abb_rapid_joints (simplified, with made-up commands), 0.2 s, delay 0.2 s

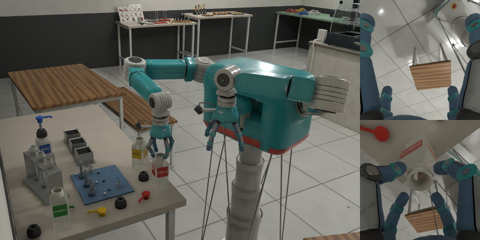R joints 87 48 -81 108 -88 81 87, 419 -139 160, 0 0 -100, -98 17 0, 50, tips 0 -31 123, 31 0 123, 0 32 123, -32 0 123. L joints 105 55 -77 111 -69 89 -12, 390 140 306, 0 1 -100, 0 -100 -1, 126, tips 0 73 123, 73 0 123, 0 -73 123, -73 0 123. Torso joints 442. Base. Camera 1237 790 825, -65 -65 -39, -72 70 2
T_ROB_R: MoveAbsJ [86.7,48.2,-81.0,108.4,-87.8,80.7,87.3], v10, fine, tool0;
T_ROB_R: g_MoveTo 49.6;
T_ROB_R: Set_thumb [0.0,-31.3,123.2];
T_ROB_R: Set_index [31.5,0.0,123.0];
T_ROB_R: Set_middle [0.0,31.7,122.9];
T_ROB_R: Set_ring [-31.7,0.0,122.9];
T_ROB_L: MoveAbsJ [104.8,55.1,-77.3,111.5,-68.6,88.6,-12.0], v10, fine, tool0;
T_ROB_L: g_MoveTo 126.1;
T_ROB_L: Set_thumb [0.0,72.7,123.1];
T_ROB_L: Set_index [72.8,0.0,123.1];
T_ROB_L: Set_middle [0.0,-72.8,123.1];
T_ROB_L: Set_ring [-72.8,0.0,123.1];
Set_torso [442.2];
Set_base [0.0,0.0,0.0];

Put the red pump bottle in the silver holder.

T_ROB_R: MoveAbsJ [85.1,47.4,-82.1,108.1,-89.9,79.4,87.6], v40, fine, tool0;
T_ROB_R: g_MoveTo 35.2;
T_ROB_R: Set_thumb [0.0,-22.7,123.2];
T_ROB_R: Set_index [23.5,0.0,123.0];
T_ROB_R: Set_middle [0.0,23.7,123.0];
T_ROB_R: Set_ring [-23.7,0.0,123.0];
